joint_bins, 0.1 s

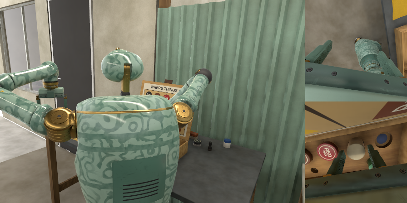R joints -28 134 10 126 112 -49 119, 400 -327 66, 1 -1 -100, -80 -60 0, 54. L joints 138 60 -105 108 157 -126 92, 449 307 288, 0 0 -100, 0 -100 0, 110. Torso joints 253. Base. Camera -672 169 599, 91 -34 -23, -34 -94 4

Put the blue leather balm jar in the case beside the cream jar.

138 127 126 130 137 122 124 125 128 128 128 128 128 128 128 255 128 128 128 128
